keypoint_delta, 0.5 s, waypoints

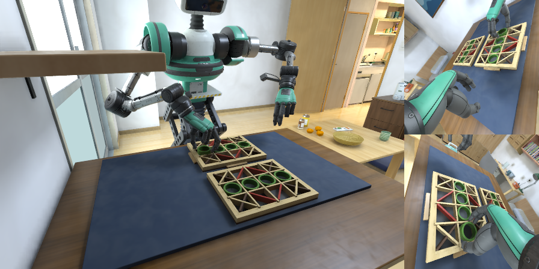R 6 332 649, 0 100 -3, 96 -1 -28, 54, tips 14 11 124, 23 81 125, 6 80 125, -10 43 56, -22 42 51. L 316 283 788, -3 100 -7, 37 8 93, 37, tips 15 -21 124, 24 -73 126, 6 -73 125, -10 -40 66, -21 -39 60. Base. Camera 384, 0 40 92, 100 1 0

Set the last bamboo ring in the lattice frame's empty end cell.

R498489498515499498487499506t501508500i500493500m500492500r500497510l501497509 L500500500502501504499500496t500500500i500500499m500500500r500500500l501500500 B500500500
